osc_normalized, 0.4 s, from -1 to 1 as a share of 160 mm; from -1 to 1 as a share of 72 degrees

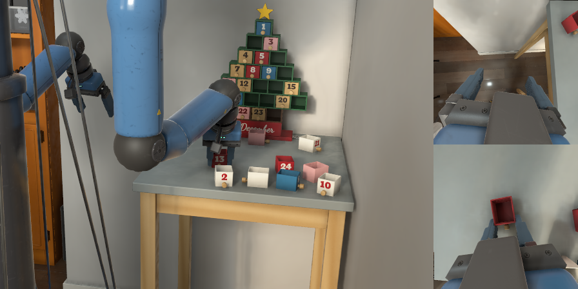R 480 -252 785, 44 15 -88, 33 -94 0, 41. L 549 149 863, 49 -5 -87, -9 -100 0, 94. Base. Camera -852 -652 1259, 91 28 -30, 30 -95 4

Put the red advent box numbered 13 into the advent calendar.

[0.009, -0.001, 0.157, 0.000, 0.000, -0.003, 0.27, 0.000, 0.000, 0.000, 0.000, 0.000, 0.000, -1.00, 0.000, 0.000, 0.000]
